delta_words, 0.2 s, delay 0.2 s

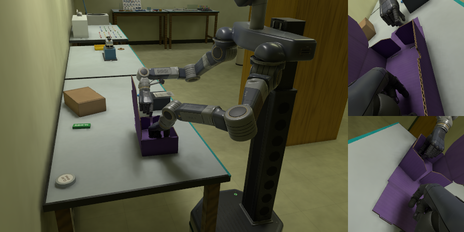R -119 665 1463, 2 99 -10, 22 -10 -97, 28, tips 16 17 106, 16 77 108, 6 44 74, -10 41 66, -22 39 59. L -41 659 1155, 0 100 0, 53 0 -85, 18, tips 15 -24 125, 15 -69 126, 6 -43 74, -10 -40 66, -22 -39 59. Base. Camera 677, 1 41 91, 100 -2 0

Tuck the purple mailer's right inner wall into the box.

R right 3 down 14 near 20 tipnear 1 ccw 1 open 1t500500500i500500500m500500500r500500499l500500500 L down 8 tipaway 0 close 1t500497500i499497500m500500500r500500500l500500500 B500500500
